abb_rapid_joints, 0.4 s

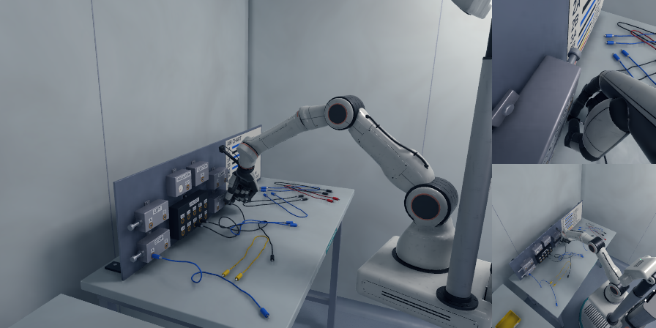R joints -1 45 75 -33 44 86, 840 -7 892, 27 40 -88, 29 -90 -32, 0, tips 23 54 154, 28 80 158, 9 64 89, -15 62 79, -31 60 72. Torso joints 517. Base. Camera -178 1092 1471, 62 -74 -26, -77 -64 1
MoveAbsJ [-0.6,44.7,75.5,-33.0,44.4,86.4], vmax, fine, tool0;
g_MoveTo 0.0;
Set_thumb [23.4,53.8,154.4];
Set_index [27.7,80.2,157.9];
Set_middle [9.0,64.1,88.8];
Set_ring [-14.9,61.5,79.0];
Set_little [-31.4,59.6,71.8];
Set_torso [516.6];
Set_base [0.0,0.0,0.0];

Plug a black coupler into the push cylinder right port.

MoveAbsJ [-0.5,44.5,75.9,-33.0,44.0,86.2], vmax, fine, tool0;
g_MoveTo 1.6;
Set_thumb [23.1,50.5,154.6];
Set_index [27.6,83.9,157.9];
Set_middle [9.0,64.1,88.9];
Set_ring [-15.2,61.7,78.4];
Set_little [-30.5,59.6,72.3];
Set_base [0.1,0.1,0.0];
